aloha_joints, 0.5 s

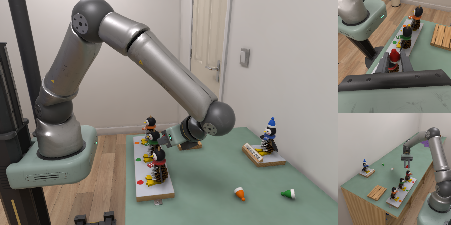R joints 48 40 15 92 14 100 24, 396 -181 170, -41 72 -56, 87 50 1, 27. Torso joints 481. Base. Camera 303 -783 485, 16 92 -35, 99 -17 0
[0.839, 0.691, 0.266, 1.614, 0.244, 1.739, 0.419, 0.24, 0.481, 0.000, 0.000, 0.000]

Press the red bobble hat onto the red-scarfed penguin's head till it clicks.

[0.860, 0.695, 0.256, 1.653, 0.239, 1.751, 0.390, 0.00, 0.481, 0.000, 0.000, 0.000]
